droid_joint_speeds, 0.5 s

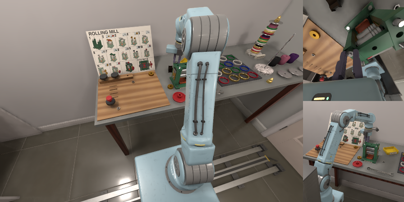R joints 9 29 -10 80 -19 84 163, 589 -149 160, 0 0 -100, -45 -89 0, 16. Torso joints 375. Base. Camera 14 166 557, 61 -16 -78, -25 -97 0

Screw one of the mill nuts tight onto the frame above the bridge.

[0.00, -0.01, 0.00, -0.01, -0.01, 0.02, -0.01, 0.57, 0.000, 0.000, 0.000, 0.000]
